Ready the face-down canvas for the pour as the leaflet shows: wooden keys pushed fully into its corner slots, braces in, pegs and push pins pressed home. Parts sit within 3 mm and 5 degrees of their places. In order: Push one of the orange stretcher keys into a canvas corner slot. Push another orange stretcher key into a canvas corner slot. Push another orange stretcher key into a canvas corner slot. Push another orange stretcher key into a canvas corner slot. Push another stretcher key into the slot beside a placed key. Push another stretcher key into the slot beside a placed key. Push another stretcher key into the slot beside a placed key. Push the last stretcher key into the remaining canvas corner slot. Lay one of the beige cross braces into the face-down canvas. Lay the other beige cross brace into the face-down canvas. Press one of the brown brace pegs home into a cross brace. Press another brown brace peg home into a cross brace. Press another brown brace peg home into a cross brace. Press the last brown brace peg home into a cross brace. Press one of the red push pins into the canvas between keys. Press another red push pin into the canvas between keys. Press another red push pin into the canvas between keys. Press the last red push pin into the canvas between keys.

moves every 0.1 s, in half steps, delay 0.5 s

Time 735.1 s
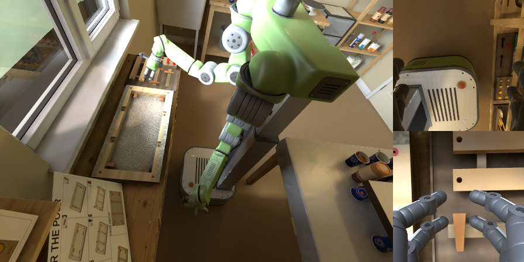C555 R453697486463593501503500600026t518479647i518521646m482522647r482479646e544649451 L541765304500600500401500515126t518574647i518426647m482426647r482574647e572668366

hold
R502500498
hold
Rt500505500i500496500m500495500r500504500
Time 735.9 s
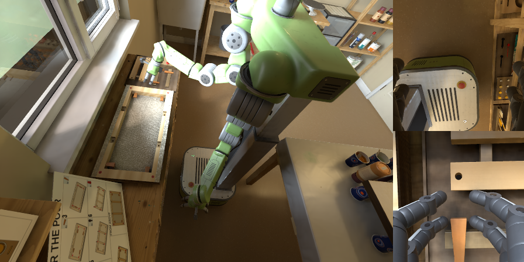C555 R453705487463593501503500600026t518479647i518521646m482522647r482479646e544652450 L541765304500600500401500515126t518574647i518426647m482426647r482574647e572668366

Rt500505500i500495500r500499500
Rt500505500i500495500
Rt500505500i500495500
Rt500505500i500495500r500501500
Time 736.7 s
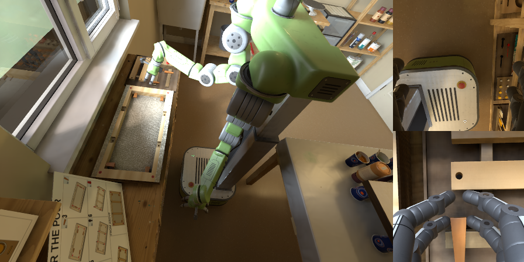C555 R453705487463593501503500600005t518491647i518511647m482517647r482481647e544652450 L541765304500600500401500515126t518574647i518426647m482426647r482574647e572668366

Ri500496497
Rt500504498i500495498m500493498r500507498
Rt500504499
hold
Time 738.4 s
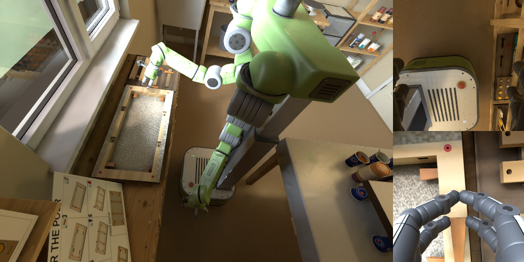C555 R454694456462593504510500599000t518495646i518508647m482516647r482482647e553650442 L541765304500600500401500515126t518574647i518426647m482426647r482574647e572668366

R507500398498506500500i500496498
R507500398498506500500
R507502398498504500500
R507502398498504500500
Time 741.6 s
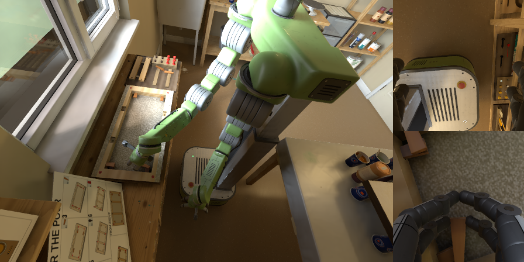C555 R461703340464592513533500594000t518495646i518508646m482516647r482482647e530641394 L541765304500600500401500515126t518574647i518426647m482426647r482574647e572668366

R514500498
R512498498
R512498498
hold
hold
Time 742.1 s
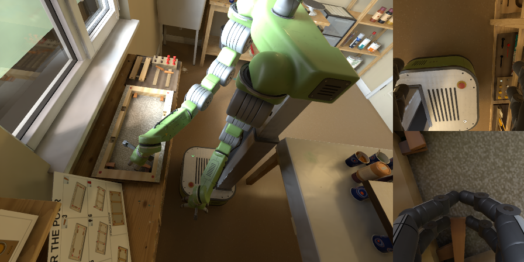C555 R463703340466593512533500594000t518495646i518508646m482516647r482482647e530641395 L541765304500600500401500515126t518574647i518426647m482426647r482574647e572668366

hold
R510498500
R518498497
R514498500
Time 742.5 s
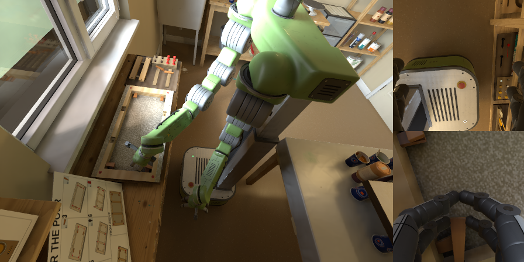C555 R465704339466593512533500595000t518495646i518508646m482516647r482482647e531642395 L541765304500600500401500515126t518574647i518426647m482426647r482574647e572668366

Rm500494498
Rt500497499i500501499m500496498r500504498
Rt500489500i500509500m500501499r500500499
Rt500485501i500514501m500504500r500498500
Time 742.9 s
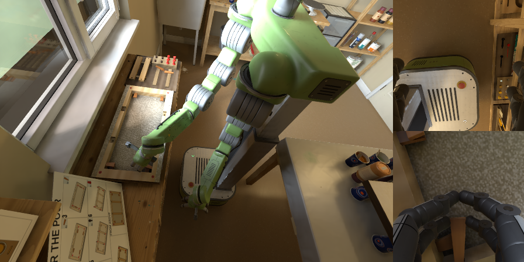C555 R466703339466593512533500595000t518495646i518508646m482516647r482482647e532642395 L541765304500600500401500515126t518574647i518426647m482426647r482574647e572668366

Rt500487501m500505500r500498500
Rt500494500r500498500
Ri500502500m500502500
hold
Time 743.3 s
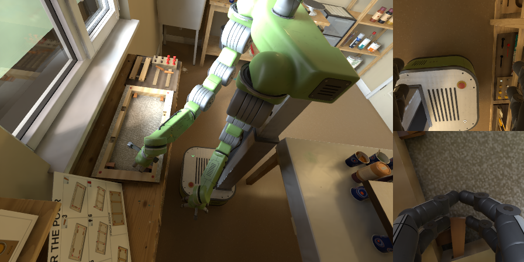C555 R467703339466593512533500594003t518491646i518509646m482516647r482482646e532642395 L541765304500600500401500515126t518574647i518426647m482426647r482574647e572668366

R500498504498500498500
R490498506498500494500
R478498509496500490500
R478500517496500488500
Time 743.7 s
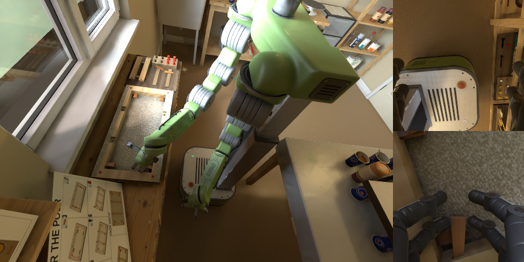C555 R467703339466593512533500594026t518479647i518521647m482520647r482480646e532642395 L541765304500600500401500515126t518574647i518426647m482426647r482574647e572668366

R487502524496500488500
R497504528496500492500
R507504526498500494500
R514500514
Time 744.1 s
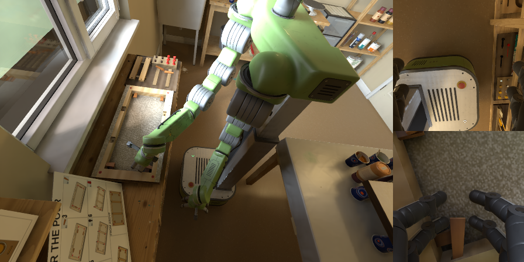C555 R466703339469594511533500594026t518479646i518521647m482521647r482479646e530641395 L541765304500600500401500515126t518574647i518426647m482426647r482574647e572668366

R516498500
R512496490
R508494486
R510494488
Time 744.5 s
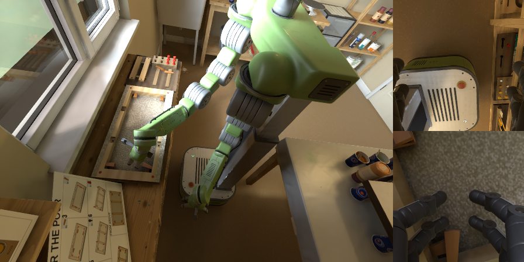C555 R463704344476597508533500594026t518479646i518521647m482521647r482479646e528642399 L541765304500600500401500515126t518574647i518426647m482426647r482574647e572668366

R512496490
R512496492
R512496494
R512496496
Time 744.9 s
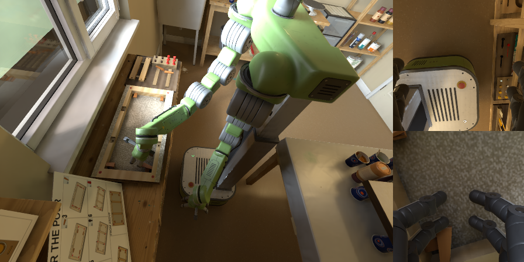C555 R466704343477597508533500594026t518479646i518521647m482521647r482479646e529642398 L541765304500600500401500515126t518574647i518426647m482426647r482574647e572668366

R510498498
hold
Rr500501500
hold
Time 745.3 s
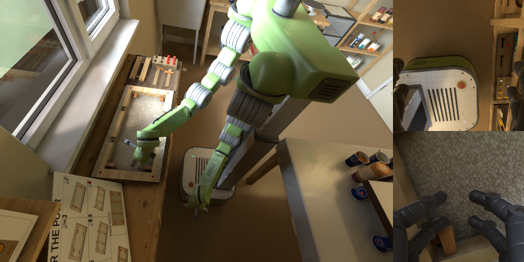C555 R468703341477597508533500594026t518479646i518521647m482521647r482479646e530641397 L541765304500600500401500515126t518574647i518426647m482426647r482574647e572668366

hold
R500488502
R498476502
R496468502r500501500
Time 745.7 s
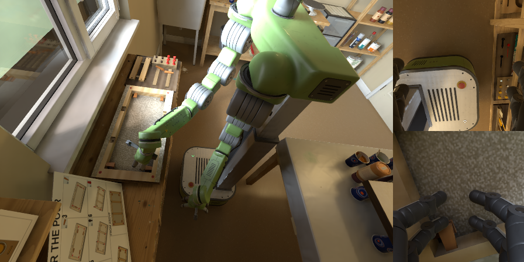C555 R469703340477597508533500594026t518479646i518521647m482521647r482479646e530641397 L541765304500600500401500515126t518574647i518426647m482426647r482574647e572668366

R498470504e498482500 Le500500502
R500480504
hold
R502498502
hold
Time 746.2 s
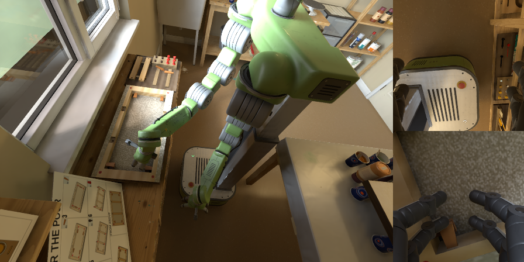C555 R469700340477597508533500594026t518479646i518521647m482521647r482480646e530640397 L541765304500600500401500515126t518574647i518426647m482426647r482574647e572668366

B500499500
B500490500
B500475499
R500498508498500500500 B500462499
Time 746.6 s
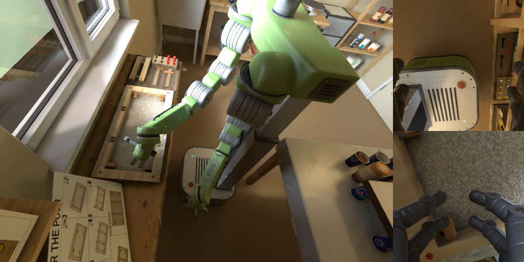C555 R468697341477597508533500594026t518479646i518521647m482521647r482480646e530638397 L541765304500600500401500515126t518574647i518426647m482426647r482574647e572668366

B500458499
R502496510 B500462499
B500475499
hold
hold
